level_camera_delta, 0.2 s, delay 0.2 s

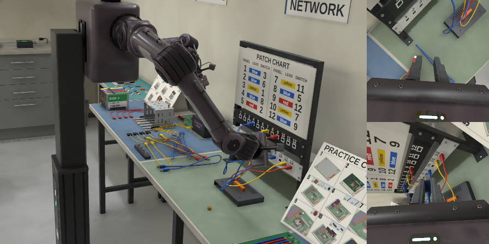R 317 554 1391, 52 36 78, 12 87 -48, 11. L 121 518 1824, 39 90 -18, -43 1 -90, 23. Base. Camera 805, 1 31 95, 100 -4 0

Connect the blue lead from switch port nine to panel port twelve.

R503493510532487510489 L500500500 B500500500
